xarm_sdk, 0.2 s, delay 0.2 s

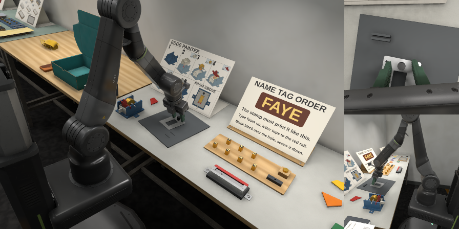R 517 26 26, 35 9 -93, 24 -97 0, 40. Camera -159 -689 714, 55 62 -57, 78 -62 7
arm.set_servo_cartesian([516.7, 25.7, 25.6, 180.0, -21.3, 14.2])
arm.set_gripper_position(307)

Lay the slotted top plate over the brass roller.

arm.set_servo_cartesian([517.3, 25.8, 26.4, 180.0, -21.3, 14.1])
arm.set_gripper_position(0)
